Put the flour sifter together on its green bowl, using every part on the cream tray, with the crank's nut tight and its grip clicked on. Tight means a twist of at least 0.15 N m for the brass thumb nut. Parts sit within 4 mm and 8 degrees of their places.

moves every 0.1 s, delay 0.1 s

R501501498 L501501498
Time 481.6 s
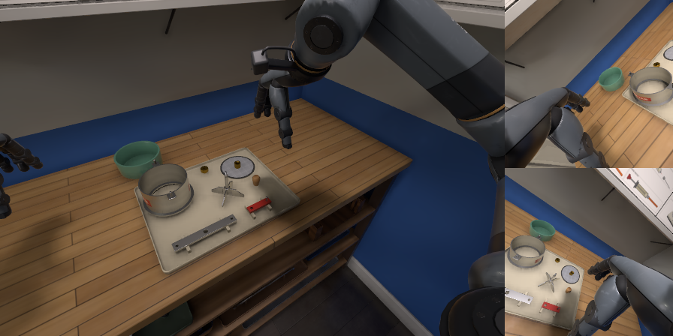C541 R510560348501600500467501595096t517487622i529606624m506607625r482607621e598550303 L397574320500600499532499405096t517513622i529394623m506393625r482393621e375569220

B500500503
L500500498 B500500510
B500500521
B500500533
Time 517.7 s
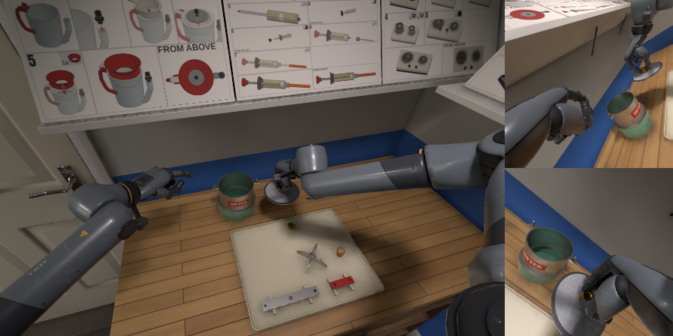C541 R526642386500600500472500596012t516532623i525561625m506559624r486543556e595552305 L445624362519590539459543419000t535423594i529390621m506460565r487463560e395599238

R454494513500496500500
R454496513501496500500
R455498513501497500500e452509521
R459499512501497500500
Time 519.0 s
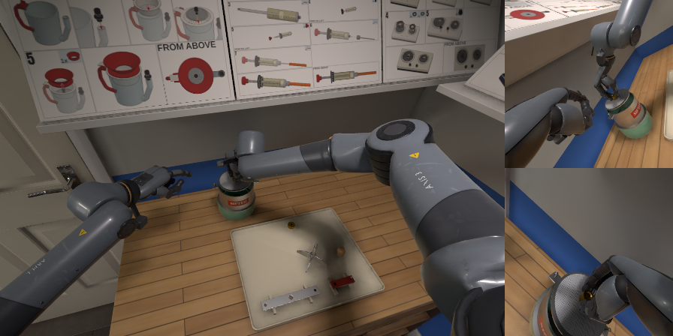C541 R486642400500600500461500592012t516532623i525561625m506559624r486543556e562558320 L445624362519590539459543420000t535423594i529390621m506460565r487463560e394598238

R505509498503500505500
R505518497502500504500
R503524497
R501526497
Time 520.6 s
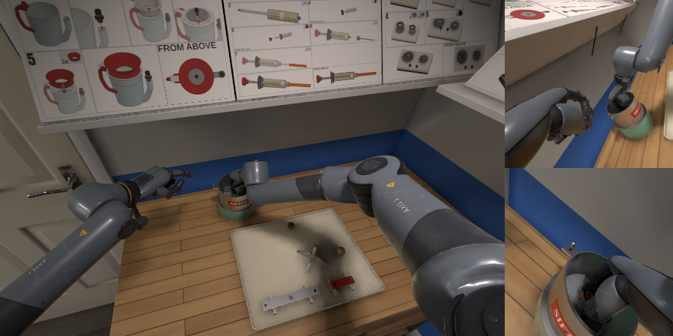C541 R487665400495600503461495592012t518532623i525561625m506559624r486543556e558575318 L445624362519590539459543420000t535423594i529390621m506460565r487463560e395598238

hold
hold
R501500497
hold
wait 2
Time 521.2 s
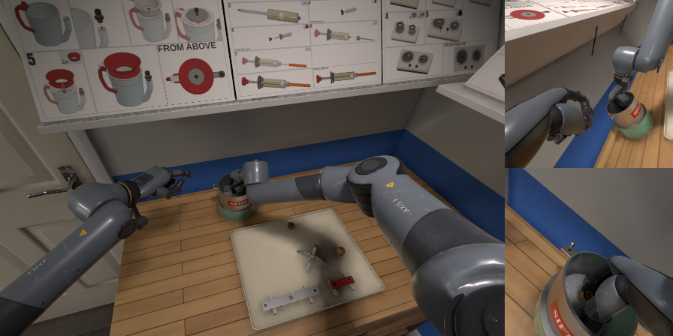C541 R486665400495600503461495592012t518532623i525561625m506559624r486543556e558575318 L445624362519590539459543420000t535423594i529390621m506460565r487463560e395598238

Rt501513496i499492497m500495498
Rt501500500i500499500m500499500
Rt500499500i500501500m500501500
Rt500499500i500502500m500502500
Rt500499500i500502500m500502500
Rt500498500i500503500m500503500
Rt500493500i501507500m500508500r500498504
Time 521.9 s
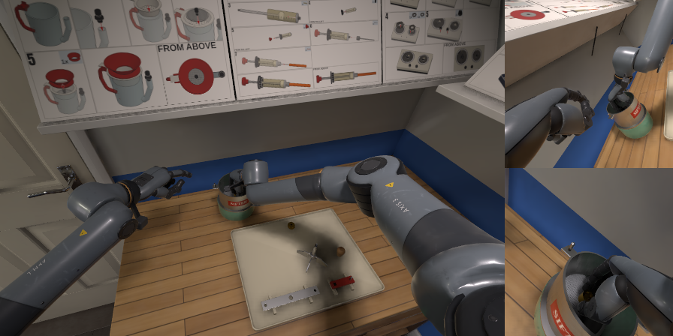C541 R486665400495600503461495592017t518529624i525564626m506561625r486543556e558575318 L445624362519590539459543420000t535423594i529390621m506460565r487463560e395598238

Rt500494500i501506499m500507500r500499505
Rt499497500i500503499r500499505
Rr500499506
hold
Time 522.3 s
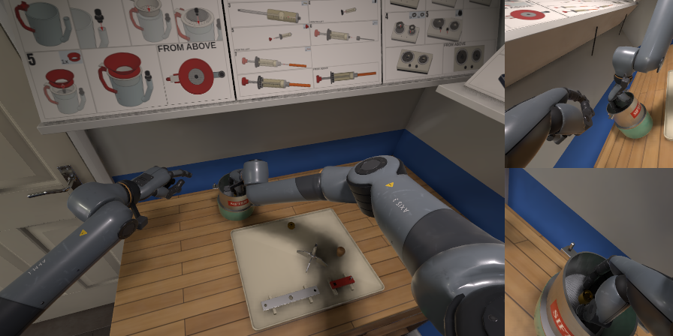C541 R486664400495600503461495592029t517523624i526570625m506568625r487542561e558575318 L445624362519590539459543420000t535423594i529390621m506460565r487463560e395598238

Rt500501500r500499504
R501495496
R501487496r500500502
R501477496m500501500
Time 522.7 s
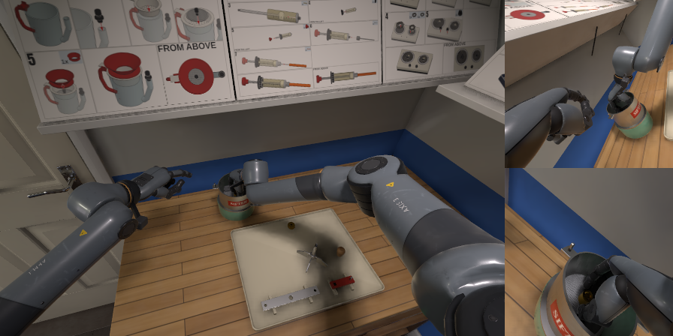C541 R486664400495600503461495592029t517524624i526570625m506569625r487541566e559574318 L445624362519590539459543420000t535423594i529390621m506460565r487463560e395598238

R501469497
R503463496t500499500i500501500e501477505
R505457494499501500500m500501500e503471505
R513461487499504500500m500501500
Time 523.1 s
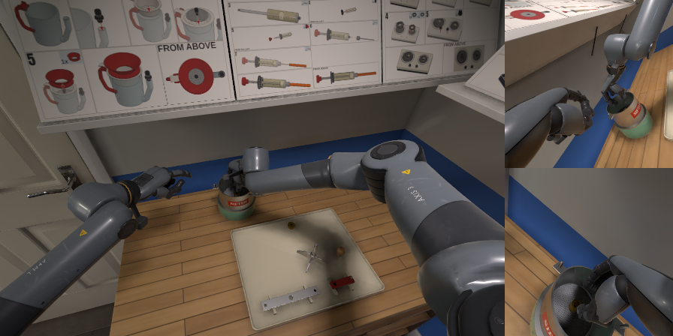C541 R487650400495600503461495592029t517524624i526570625m506570625r487541567e564566319 L445624362519590539459543420000t535423594i529390621m506460565r487463560e395598238

R526475475499507499500t500499500
R535489467499509499500t500499500i500501500m500501500
R539497465499511499500
R540502465499511499500t500499500e526496488
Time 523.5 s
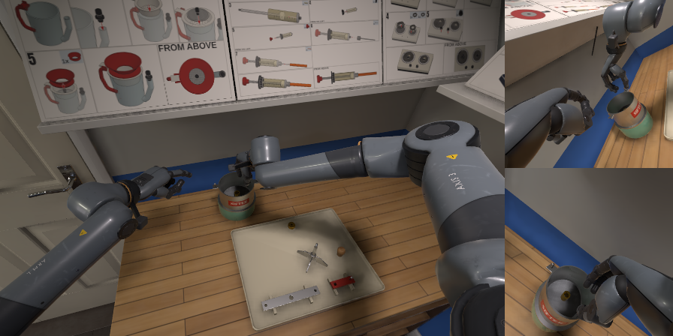C541 R496638391495600503470495595031t517523624i526571625m506571625r487541567e578556316 L445624362520590539459543420000t535423594i529390621m506460565r487463560e395598238

R539503465498511499500e524494487
R539505464498511499500e522494487
R539506464498511499500e522498485
R539508465498511499500e520498485
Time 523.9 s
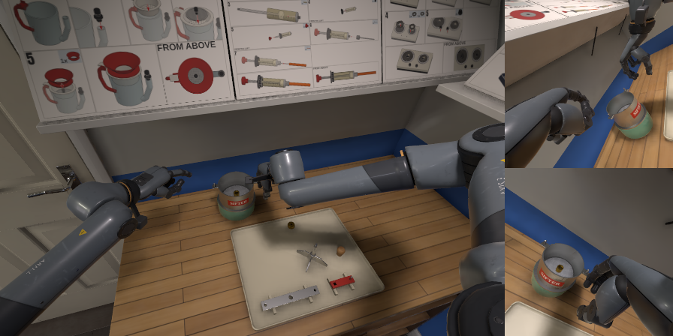C541 R513638377497600503486497599032t517522624i526571625m506571625r487541567e593553308 L445624362519590539459543420000t535423594i529390621m506460565r487463560e395598238

R540510465499511498500e518498485
R539511465499511498500e515499485
R538512465498511499500e514496485
R537513467499510499500
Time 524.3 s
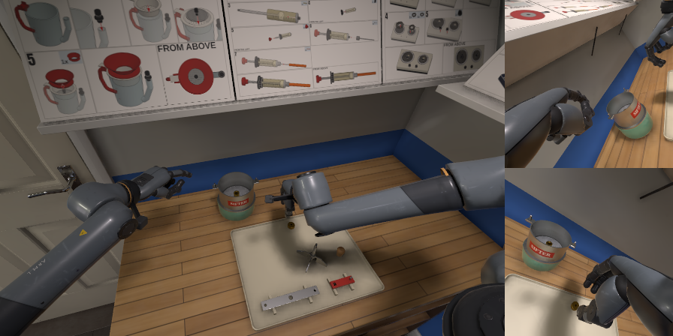C541 R529642362498600502503498600032t517522624i526571625m506571625r487541567e603550298 L445624362519590539459543420000t535423594i529390621m506460565r487463560e394598238

R535512469499510499500
R531515472499509499500
R524518478499507500500
R517519485499504500500
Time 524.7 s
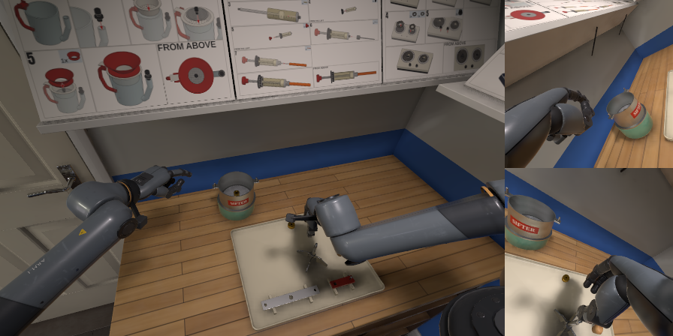C541 R544647349499600501518499598032t517522624i526571625m506571625r487541567e610547289 L445623362519590539459543420000t535423594i529390621m506460565r487463560e394598238

R509517493
R503513497500501499500
R500506498
R500502498
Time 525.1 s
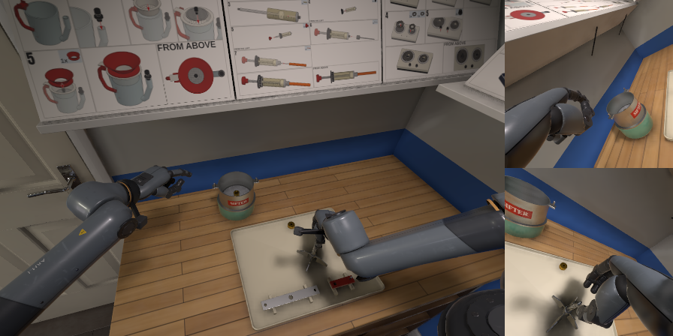C541 R549653345500600500522500598032t517522624i526571625m506571625r487541567e611550288 L445623362519590539459543420000t535423594i529390621m506460565r487463560e394598238

hold
hold
hold
hold
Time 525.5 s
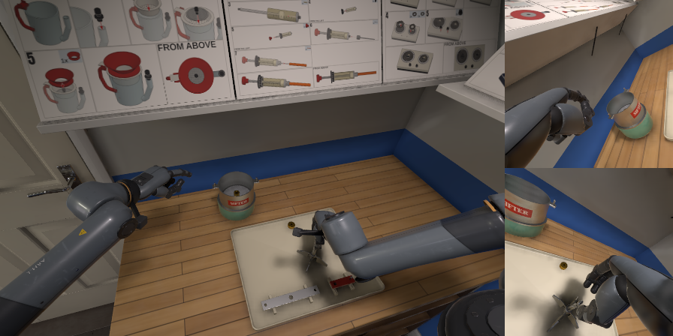C541 R549654345500600500522500597032t517522624i526571625m506571625r487541567e611550289 L445623362519590539459543420000t535423594i529390621m506460565r487463560e394598238

R501501499
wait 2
R502503498500497500500
R503505498500494500500
R503507498500491500500
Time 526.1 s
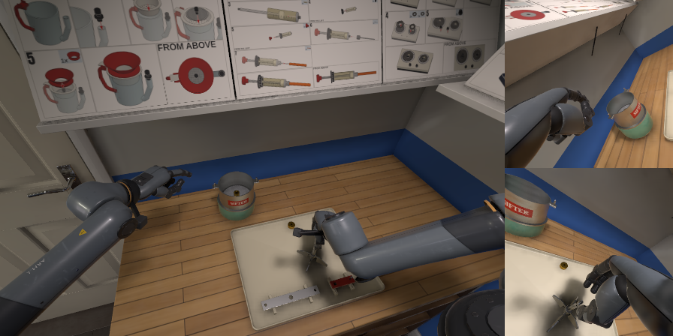C541 R549654344500600500521500598032t517522624i526571625m506571625r487541567e611550288 L445623362519590539459543420000t535423594i529390621m506460565r487463560e395598238

R503510498500490501500t500503500i500497500m500497500
R502518498500492501500i500499500m500499500
R502524498500496500500t501507499i500497499m500497499r500500498
R501523499500498500500t500504500i500496500m500496500r500499500
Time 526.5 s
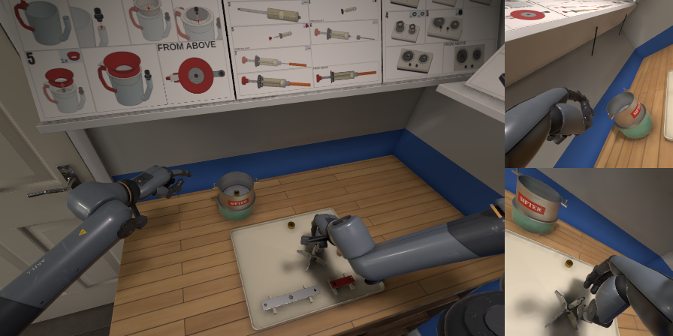C541 R550659344500600500507500600029t517524624i526570625m506569625r487541567e611551288 L445623362519590539459543420000t535423594i529390621m506460565r487463560e394598238

R500517499t500504500i500496500m500495500
R501509498i500497500r500500501
R501503498i500499500m500499500
Rt501508498i500496499m500497499r500501498
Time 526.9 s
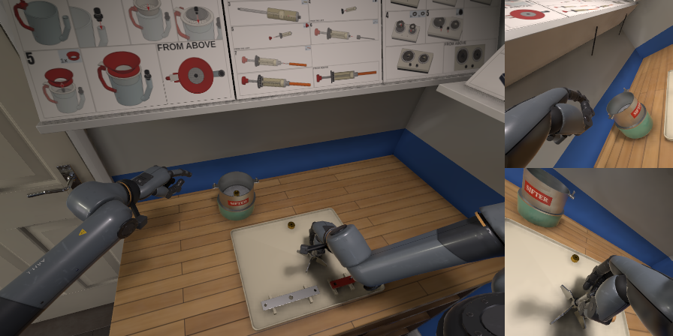C541 R550666344500600500505500600021t517529623i525566625m506566625r487540567e610556289 L445623362519590539459543420000t535423594i529390621m506460565r487463560e395598238

Rt500503500i500496500m500496500r500499500
Rt500503500m500495500r500499500
Rt499501501i500497501m500496501r500500501
Rt500503500i500496500m500495500
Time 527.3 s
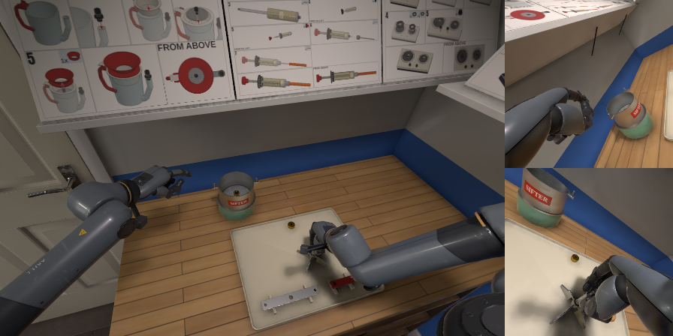C541 R550666344500600500506500600012t517533623i525562624m506561624r487540566e610556290 L445623362519590539459543420000t535423594i529390621m506460565r487463560e395598238

Rt500503500i500495500m500495500
Rt500504500i499495500m500494500
Rt500504500i500495500m500495500
Rt500500499i500498500m500498500
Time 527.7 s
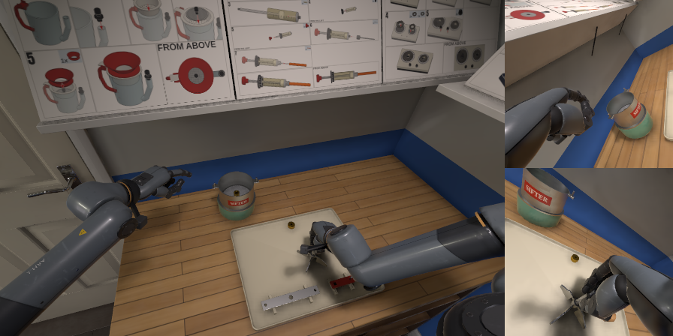C541 R550666344500600500506500600005t517535624i524558625m506555625r487540567e610556290 L445623362519590539459543420000t535423594i529390621m506460565r487463560e395598238

Rt501505498i500497498m500499498r500500499
Rt501510497i500495498m500497498r500500497
Rt502514495i500494497m500495497
Ri499493498m500496498r500500497
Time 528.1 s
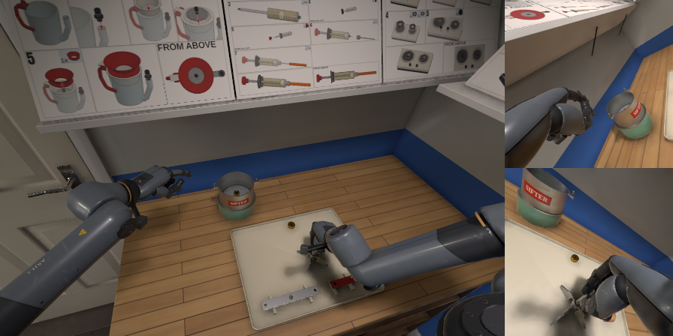C541 R550666344500600500506500600001t517537623i524557624m506552623r487540566e610556289 L445623362519590539459543420000t535423594i529390621m506460565r487463560e395598238

Rt502512496i499491497m500497498r500500497
R501502499r500500497
Ri499490496m500499500r500500497
Rr500500497
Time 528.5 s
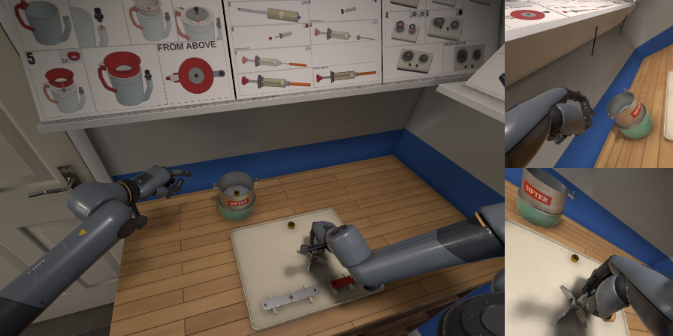C541 R550666344500600500506500600000t516539622i524557625m506549622r487541562e610556290 L445623362519590539459543420000t535423594i529390621m506460565r487463560e395598238

Rt502512496m500499500
Ri499490497r500501497
hold
R501496499
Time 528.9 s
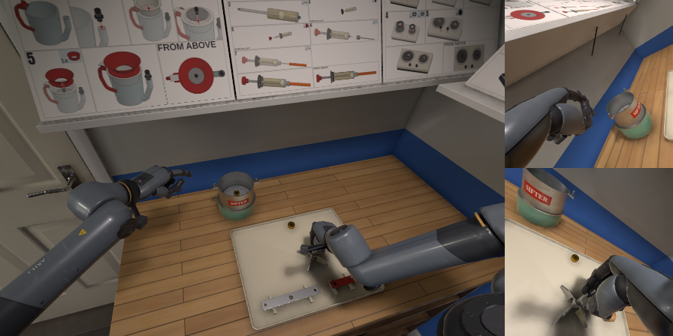C541 R550667344500600500506500600000t516539622i524557625m506549622r487541558e610556290 L445623362519590539459543420000t535423594i529390621m506460565r487463560e395598238

R501487499t503512496i499490496r500501499e498492505
R498477500t502507498i499492497m500501500
R493469500500499500500r500501499
R485466504500497500500
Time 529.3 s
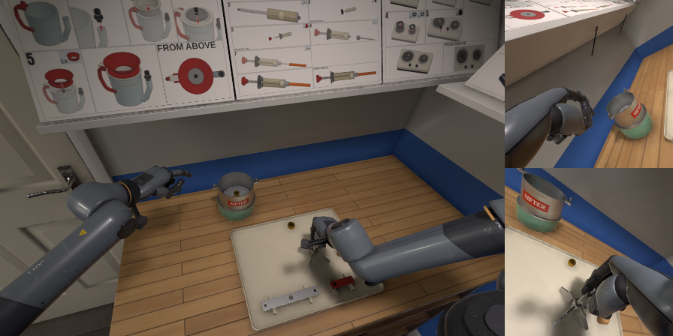C541 R549659345500600500506500600000t516539623i524557625m506550622r487542557e611552288 L445624362519590539459543419000t535423594i529390621m506460565r487463560e394598238

R473467509500494500500
R464472514500492500500t502508498
R458477517500491500500t503510497i499491496m500499500
R456480518500491500500i499490496
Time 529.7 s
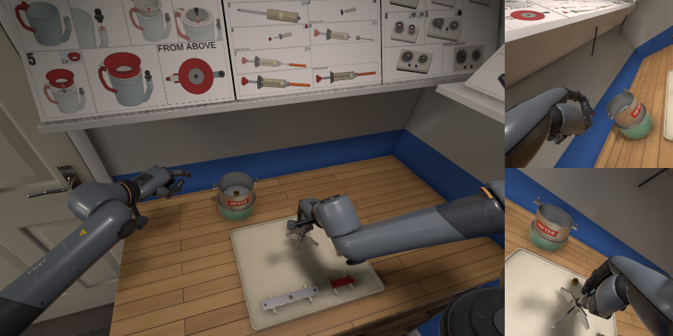C541 R539647349499600500498500600000t516539623i524557625m506550622r486543556e610548290 L445624362519590539459543420000t535423594i529390621m506460565r487463560e394598239

R456480518500491500500t503511496i499489496m500498500e473506531
R457479518500491500500e472503530
R457480519501491500500t503512496i499488496e469502530
R458483523501492500500m500498499
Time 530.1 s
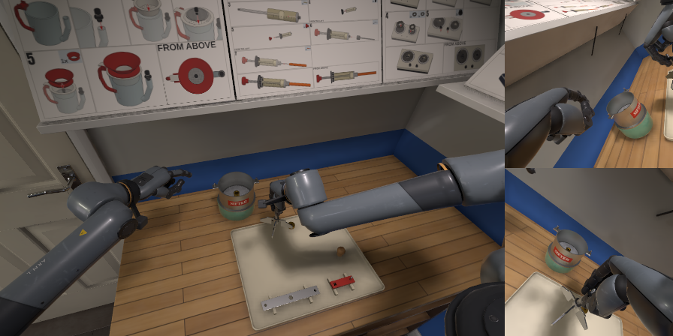C541 R517636359500600499482501598000t517540623i524557625m506550623r486543556e601549300 L445624362519590539459543420000t535423594i529390621m506460565r487463560e395598238

R461486529500493500500
R465490534500493500500
R469493539501493501500
R474497542501495501500e460506522
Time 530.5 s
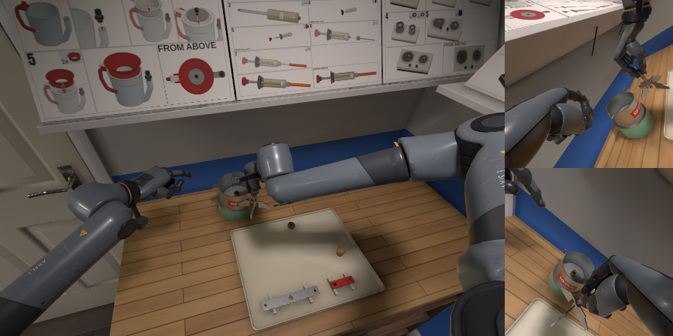C541 R500631373500600499471501596000t517539623i524557625m506549623r486543556e588550310 L445624362519590539459543420000t535423594i529390621m506460565r487463560e395598238

R478500543501496500500e456507520
R481501539501496500500e458509516
R485502533501497501500e461511514
R489501526501498501500
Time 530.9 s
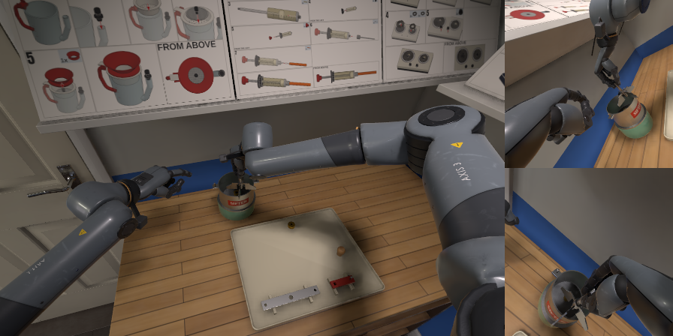C541 R490630390500600499465501594000t517539623i524557625m506549623r486543556e573551318 L445623362519590539459543420000t535423594i529390621m506460565r487463560e395598238

R493501518
R498501510501499500500
hold
R502500499t502513496i499487495
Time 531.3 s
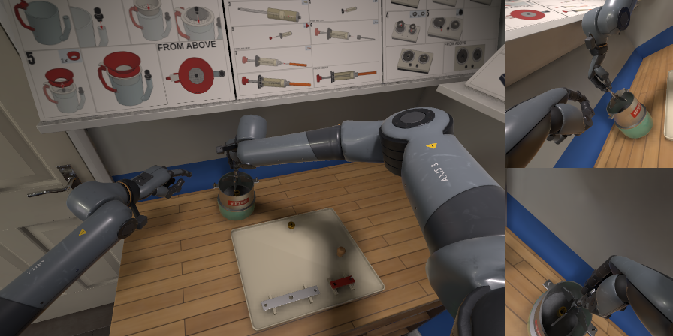C541 R486631400500600499463501593000t517539623i524557625m506549623r486543556e565553320 L445623362519590539459543420000t535423594i529390621m506460565r487463560e395598238

hold
R501501497
hold
hold
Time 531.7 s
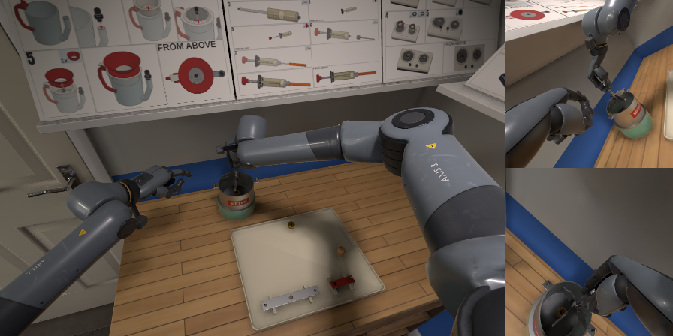C541 R486631400500600500463500593000t516540623i524557625m506549623r486543556e565553320 L445623362519590539459543420000t535423594i529390621m506460565r487463560e395598238

Rt503510496i499488495m500499500
R501500496t503508497i499489496m500500501
hold
Ri499490496
Rt502509497m500501500
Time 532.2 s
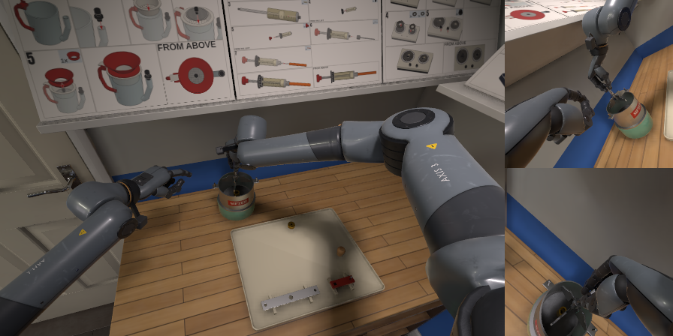C541 R486631400500600500463500593000t517539623i524556625m506549623r486543556e566553320 L445623362519590539459543420000t535423594i529390621m506460565r487463560e395598238

R502501498
R503505499501500502500
R503511499502500504500
R502519498502500503500
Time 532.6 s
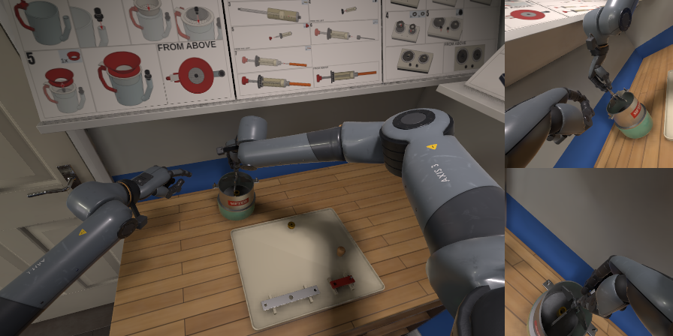C541 R487632400499600500463499593000t517539623i524556625m506549623r486543556e566554320 L445623362519590539459543420000t535423594i529390621m506460565r487463560e395598238

R502526497
R501527497500500501500
R500523497
R501518497e482512502
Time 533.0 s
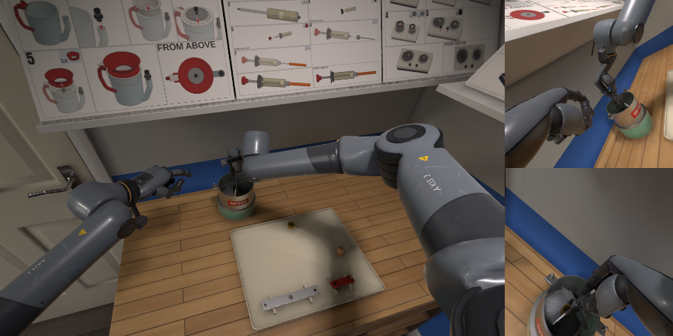C541 R487642400496600501463497593000t517539623i524556625m506550623r486543556e565561319 L445623362519590539459543420000t535423594i529390621m506460565r487463560e394598238

R501515496
R501512497
R501512496
R501507497
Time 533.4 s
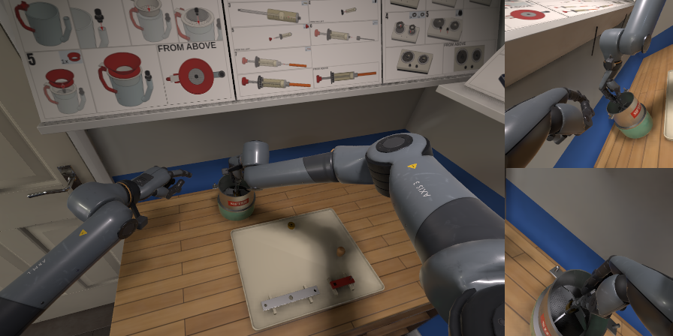C541 R487649400495600502463497593000t517539623i524556625m506550623r486543556e564565319 L445624362519590539459543420000t535423594i529390621m506460565r487463560e395598238

R502503497
hold
hold
hold
hold
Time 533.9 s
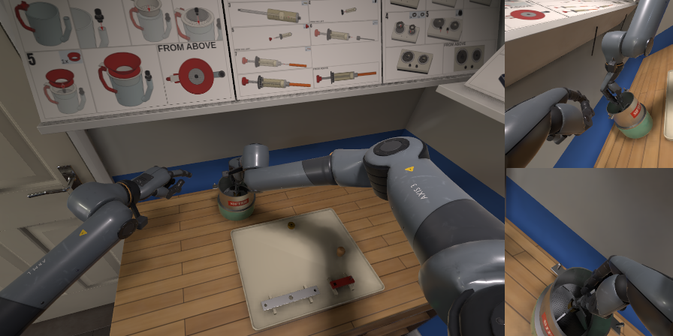C541 R487651400495600502463497593000t517539623i524556625m506549623r486543556e563566319 L445624362519590539459543420000t535423594i529390621m506460565r487463560e395598238

R502500498
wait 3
Rt501505498i500494498
Rt499500500i500499500
Rt500499500i500501500m500501500
Rt500498500i500502500m500502500
Rt500498500i500502499m500503500
Rt500497500i500502499m500504500
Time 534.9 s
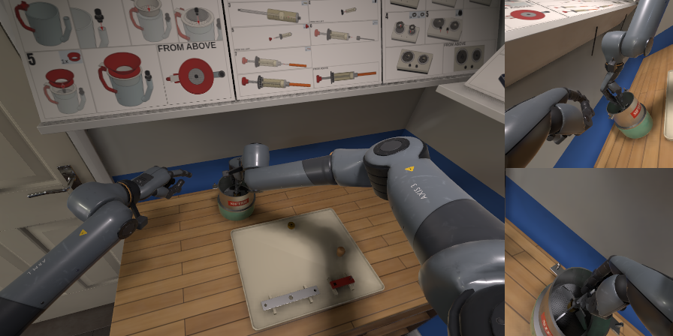C541 R487651400495600502463497593000t517537623i525559625m506550623r486543556e563566319 L445624362519590539459543420000t535423594i529390621m506460565r487463560e395598238

R501500497t500492500i501507499m500514501r500499504
Rt500494500m500514501r500499505
Ri500504500m500510501r500500506
Rt500498500m500503501r500499506
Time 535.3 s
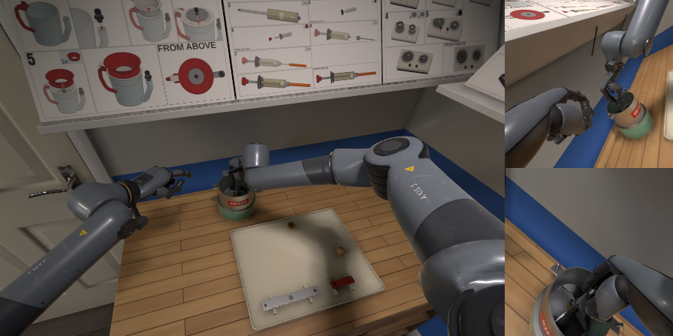C541 R487650400495600502463497593015t516531623i525564624m506561623r487542559e563566319 L445624362519590539459543420000t535423594i529390621m506460565r487463560e395598238

Rr500499505
Ri500499500r500499504
R501495497t500498500i500501500m500501500r500499502
R501486497
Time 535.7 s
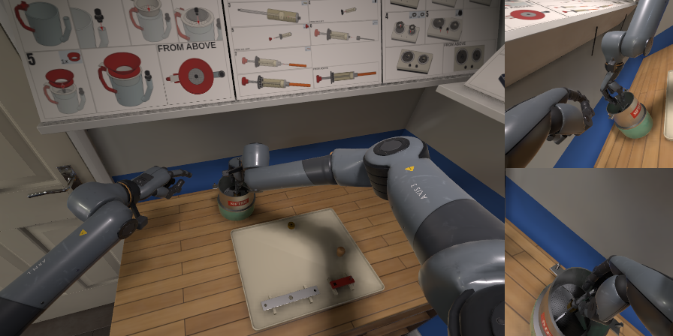C541 R487650400495600502463497593019t516530623i525565624m506565624r487541565e563566319 L445624362519590539459543420000t535423594i529390621m506460565r487463560e395598238

R501475496t500495500i500504500m500505500
R502467494m500504500
R508469483t500495500i500505500m500505500e508482501
R516482466500501499500e520485496
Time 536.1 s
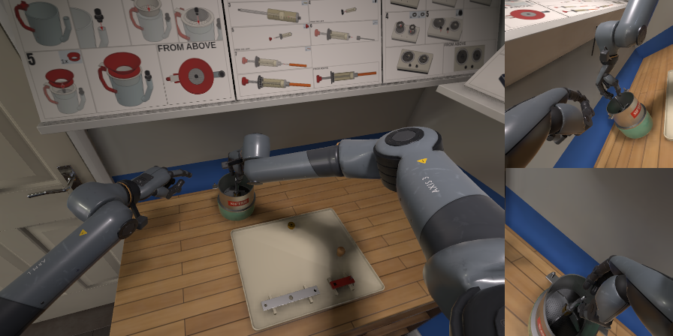C541 R487640400495600502463496593026t516526623i525568624m506568624r487540566e567560319 L445624362519590539459543420000t535423594i529390621m506460565r487463560e395598238

R522496455499502499500t500497500i500503500m500503500
R524506450499502499500
R524512450499502499500t501498500i500502500m500502500
R523516451499502499500e520504489
